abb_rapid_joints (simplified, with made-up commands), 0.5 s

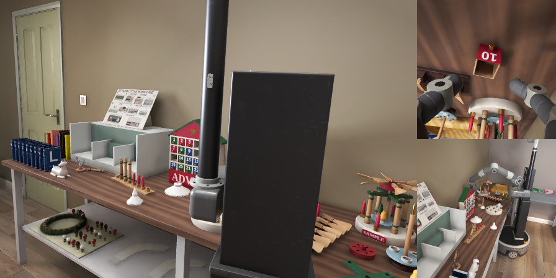R joints -26 62 -41 83 -147 -73 -146, 619 -114 105, -28 -40 -87, 90 -42 -9, 60, tips 0 -43 176, 30 124 157, 0 40 178, -30 125 157. Torso joints 795. Base. Camera -684 -17 517, 95 27 -16, 28 -96 5
MoveAbsJ [-25.8,61.6,-41.2,82.5,-147.4,-72.5,-146.1], v10, fine, tool0;
g_MoveTo 60.4;
Set_thumb [0.0,-43.3,176.1];
Set_index [30.3,124.4,157.1];
Set_middle [0.0,40.5,178.2];
Set_ring [-30.3,124.7,157.0];
Set_torso [794.8];
Set_base [0.0,0.0,0.0];

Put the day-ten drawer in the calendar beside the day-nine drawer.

MoveAbsJ [-25.8,62.2,-41.1,83.4,-147.8,-70.1,-147.2], v30, fine, tool0;
g_MoveTo 61.2;
Set_thumb [0.0,-44.4,176.1];
Set_index [30.3,124.0,156.8];
Set_middle [0.0,40.8,178.2];
Set_ring [-30.3,124.3,157.4];
